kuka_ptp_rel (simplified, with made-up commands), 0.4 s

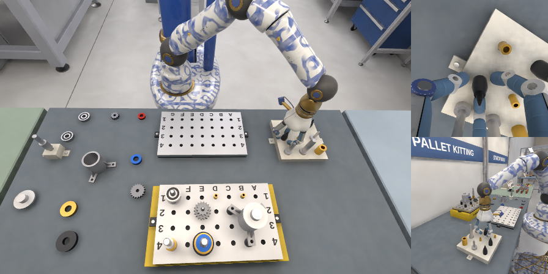R joints -66 39 -18 82 12 62 -43, 372 431 899, 0 -1 -100, 2 100 -1, 34, tips 0 -25 147, 22 13 147, -22 13 147. Torso joints 476. Base. Camera 764 76 1525, -53 6 -85, 3 100 5

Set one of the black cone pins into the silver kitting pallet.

GRIP(17.8)
SET_thumb({thumb_x 0.0, thumb_y 6.9, thumb_z 0.0})
SET_index({index_x -6.5, index_y -3.8, index_z 0.1})
SET_middle({middle_x 6.5, middle_y -3.8, middle_z 0.1})
